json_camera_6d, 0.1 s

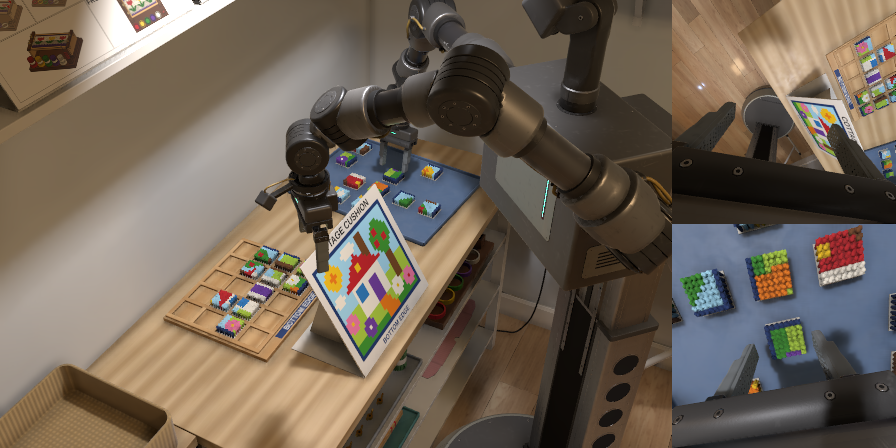R 169 -174 2285, -7 87 49, -81 -33 48, 65. L -41 38 1411, 3 79 61, -29 -58 76, 110. Base. Camera 1330, -3 -79 -61
{"right": {"position": [0.169, -0.174, 2.285], "rotation": [-0.580, 0.366, -0.727, -0.812, -0.333, 0.480], "gripper": 0.065}, "left": {"position": [-0.041, 0.038, 1.411], "rotation": [-0.957, 0.201, -0.210, -0.289, -0.581, 0.761], "gripper": 0.110}, "base": [0.000, 0.000, 0.000]}

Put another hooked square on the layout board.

{"right": {"position": [0.170, -0.174, 2.286], "rotation": [-0.581, 0.367, -0.726, -0.811, -0.336, 0.479], "gripper": 0.065}, "left": {"position": [-0.041, 0.038, 1.411], "rotation": [-0.957, 0.200, -0.210, -0.289, -0.582, 0.761], "gripper": 0.110}, "base": [0.000, 0.000, 0.000]}
